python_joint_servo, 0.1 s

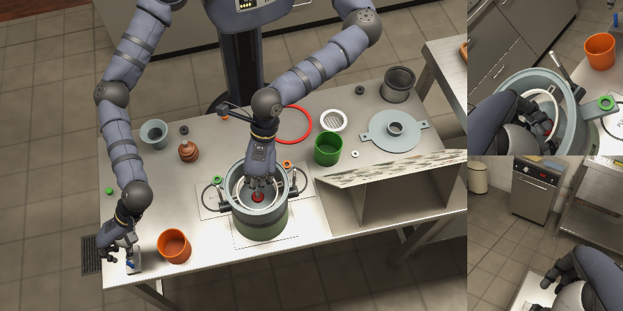R joints 52 49 -46 63 22 -82 111, 634 -578 121, 34 -5 -94, -14 -99 0, 12, tips 15 28 125, 15 65 125, 6 44 74, -10 40 66, -21 39 59. L joints 88 -5 -90 67 70 -66 48, 563 -176 207, -17 0 -99, -86 49 15, 12, tips 18 -39 124, 21 -67 126, 7 -67 126, -12 -65 123, -27 -70 109. Torso joints 692. Base. Camera 1023 -286 1178, -47 7 -88, 32 94 -9
right.servo_j([0.915, 0.864, -0.807, 1.097, 0.393, -1.432, 1.943])
right.gripper.move(0.012)
right.move_thumb(0.015, 0.028, 0.125)
right.move_index(0.015, 0.065, 0.125)
right.move_middle(0.006, 0.044, 0.074)
right.move_ring(-0.010, 0.040, 0.066)
right.move_little(-0.021, 0.039, 0.059)
left.servo_j([1.527, -0.087, -1.568, 1.166, 1.223, -1.150, 0.835])
left.gripper.move(0.012)
left.move_thumb(0.018, -0.039, 0.124)
left.move_index(0.021, -0.067, 0.126)
left.move_middle(0.007, -0.067, 0.126)
left.move_ring(-0.012, -0.065, 0.123)
left.move_little(-0.027, -0.070, 0.109)
torso.move(0.692)
base.move(0.000, 0.000, 0.000)

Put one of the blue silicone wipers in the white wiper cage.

right.servo_j([0.907, 0.856, -0.807, 1.082, 0.387, -1.417, 1.948])
right.move_thumb(0.015, 0.028, 0.124)
right.move_index(0.015, 0.066, 0.125)
left.servo_j([1.527, -0.087, -1.567, 1.165, 1.223, -1.150, 0.834])
left.gripper.move(0.011)
left.move_thumb(0.018, -0.040, 0.123)
left.move_index(0.022, -0.066, 0.126)
left.move_ring(-0.012, -0.064, 0.123)
left.move_little(-0.027, -0.069, 0.109)
